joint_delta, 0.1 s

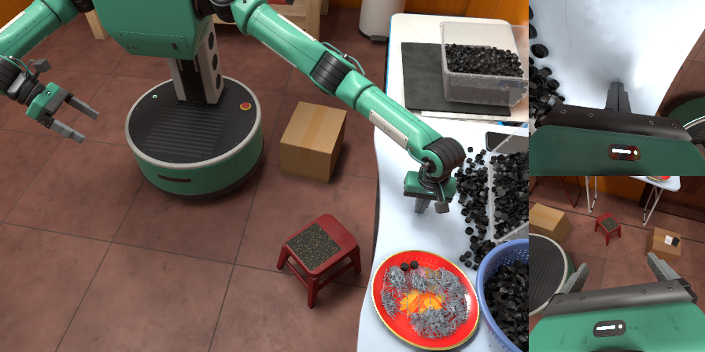R joints 73 30 -58 101 -80 72 -47, 572 13 233, -3 74 -67, 93 27 26, 110. L joints 60 59 -22 25 -135 94 -45, 515 855 12, -4 0 -100, -2 -100 0, 0. Torso joints 275. Camera 1195 643 920, -61 -18 -77, -22 97 -6

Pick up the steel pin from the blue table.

R499493501495503499496500 L506501498497500509503499
